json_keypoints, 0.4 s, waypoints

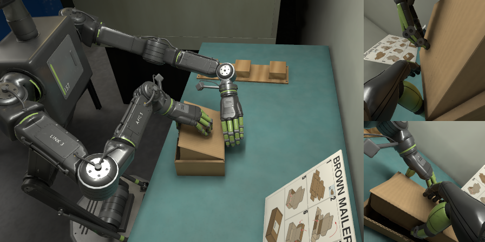R 491 -38 963, 10 9 -99, 99 5 11, 79, tips 15 -1 124, 21 91 125, 4 93 125, -13 91 121, -27 89 109. L 611 -7 896, 14 -31 -94, 1 95 -31, 96, tips 15 12 123, 21 -105 124, 4 -107 125, -13 -107 122, -28 -103 103. Base. Camera 614 -738 1690, -16 70 -69, 99 12 -11
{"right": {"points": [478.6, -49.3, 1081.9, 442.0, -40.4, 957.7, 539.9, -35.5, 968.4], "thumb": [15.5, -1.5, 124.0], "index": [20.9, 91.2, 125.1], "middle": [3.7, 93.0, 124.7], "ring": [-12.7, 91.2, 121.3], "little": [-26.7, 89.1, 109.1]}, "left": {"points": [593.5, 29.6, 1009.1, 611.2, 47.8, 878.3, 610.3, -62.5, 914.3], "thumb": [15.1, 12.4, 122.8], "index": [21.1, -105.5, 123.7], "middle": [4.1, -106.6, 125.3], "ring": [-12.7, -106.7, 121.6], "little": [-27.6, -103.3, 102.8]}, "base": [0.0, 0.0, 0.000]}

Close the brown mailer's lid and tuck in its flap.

{"right": {"points": [469.9, -50.0, 1075.3, 446.0, -40.1, 951.2, 526.7, -36.5, 962.8], "thumb": [15.4, 9.1, 125.0], "middle": [3.9, 88.6, 125.8], "ring": [-12.6, 91.7, 121.4], "little": [-27.5, 92.8, 108.2]}, "left": {"points": [593.7, 29.6, 1008.8, 611.3, 47.7, 877.9, 610.5, -62.5, 914.0], "thumb": [15.5, 12.1, 123.5], "index": [21.1, -105.4, 123.7], "middle": [4.1, -106.4, 125.3], "ring": [-12.4, -106.9, 122.0], "little": [-27.9, -104.8, 102.4]}, "base": [0.3, 0.0, 0.000]}
